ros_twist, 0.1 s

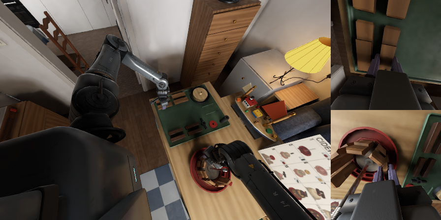R 415 15 143, -1 0 -100, -31 95 1, 18. L 299 475 22, 0 0 -100, 2 -100 0, 35. Base. Camera 180 59 824, 14 42 -90, 95 -32 0

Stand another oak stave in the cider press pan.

right_twist: {linear: {x: 0.000, y: 0.000, z: 0.000}, angular: {x: 0.00, y: 0.00, z: 0.00}}
right_gripper: {position: 0.030}
left_twist: {linear: {x: 0.000, y: 0.003, z: -0.002}, angular: {x: 0.00, y: 0.00, z: 0.00}}
left_gripper: {position: 0.000}
cmd_vel: {linear: {x: 0.000, y: 0.000}, angular: {z: 0.00}}
